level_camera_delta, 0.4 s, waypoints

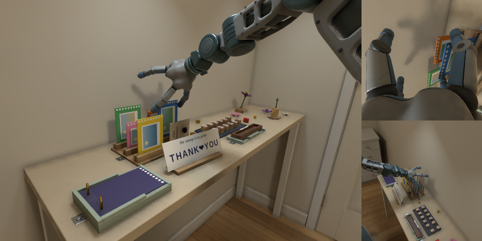R -64 109 746, -61 54 57, -20 59 -78, 160, tips 0 -92 158, 92 0 158, 0 92 158, -92 0 158. Base. Camera 1106, 1 29 96, 100 -4 0

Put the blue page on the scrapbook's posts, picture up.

R500500500500500500481t500511500i493500500m500492500r508500500
